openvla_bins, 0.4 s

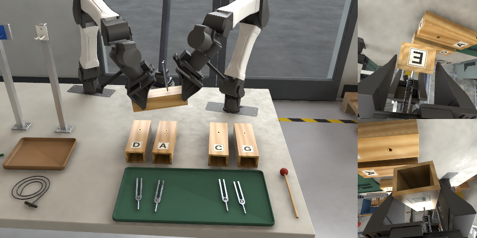R -122 -56 1171, 55 68 49, -12 -52 85, 60. L 17 -87 1166, -66 67 34, 10 52 -85, 75. Camera 1495, 0 -85 -53

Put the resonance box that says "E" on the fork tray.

128 128 128 128 128 128 169 118 134 131 128 128 128 255
